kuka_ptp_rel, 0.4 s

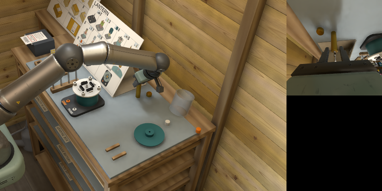R joints 7 52 -9 58 39 81 67, 701 -16 93, 0 53 -85, -100 0 0, 35. Torso joints 516. Camera -62 -975 1100, 48 58 -66, 81 -58 8

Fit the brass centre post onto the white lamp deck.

PTP_REL {A1 0.05, A2 0.17, A3 0.05, A4 0.04, A5 0.05, A6 -0.11, A7 -0.12}
GRIP(14.2)
